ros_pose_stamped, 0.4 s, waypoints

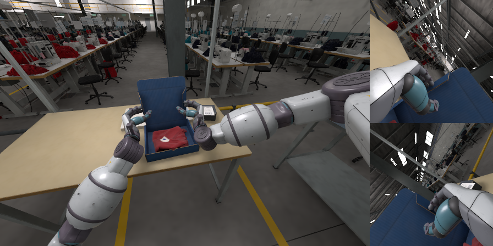R 808 -127 210, 77 63 0, 63 -77 1, 43, tips 22 25 153, 30 87 155, 6 91 155. L 806 88 204, 79 -62 -1, -62 -79 1, 45, tips 22 -25 153, 30 -90 154, 6 -93 154. Base. Camera 222 -17 575, 76 -15 -63, -20 -98 0
right_pose: {position: {x: 0.8081, y: -0.1269, z: 0.2095}, orientation: {x: -0.665, y: -0.242, z: -0.667, w: 0.233}}
right_gripper: {position: 0.0432}
right_thumb: {thumb_x: 0.0215, thumb_y: 0.0254, thumb_z: 0.1530}
right_index: {index_x: 0.0302, index_y: 0.0867, index_z: 0.1547}
right_middle: {middle_x: 0.0062, middle_y: 0.0913, middle_z: 0.1550}
left_pose: {position: {x: 0.8062, y: 0.0879, z: 0.2045}, orientation: {x: 0.673, y: -0.231, z: 0.663, w: 0.232}}
left_gripper: {position: 0.0452}
left_thumb: {thumb_x: 0.0216, thumb_y: -0.0255, thumb_z: 0.1530}
left_index: {index_x: 0.0298, index_y: -0.0895, index_z: 0.1541}
left_middle: {middle_x: 0.0056, middle_y: -0.0928, middle_z: 0.1542}
base: {forward: 0.0000, left: 0.0000, turn_left: 0.000}

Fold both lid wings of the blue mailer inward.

right_pose: {position: {x: 0.8090, y: -0.1231, z: 0.2100}, orientation: {x: -0.660, y: -0.254, z: -0.663, w: 0.244}}
right_thumb: {thumb_x: 0.0216, thumb_y: 0.0246, thumb_z: 0.1530}
right_index: {index_x: 0.0302, index_y: 0.0900, index_z: 0.1544}
right_middle: {middle_x: 0.0064, middle_y: 0.0882, middle_z: 0.1548}
left_pose: {position: {x: 0.8060, y: 0.0845, z: 0.2045}, orientation: {x: 0.666, y: -0.252, z: 0.655, w: 0.252}}
left_gripper: {position: 0.0421}
left_thumb: {thumb_x: 0.0216, thumb_y: -0.0246, thumb_z: 0.1537}
left_index: {index_x: 0.0298, index_y: -0.0886, index_z: 0.1550}
left_middle: {middle_x: 0.0057, middle_y: -0.0887, middle_z: 0.1534}
base: {forward: 0.0008, left: 0.0000, turn_left: 0.000}
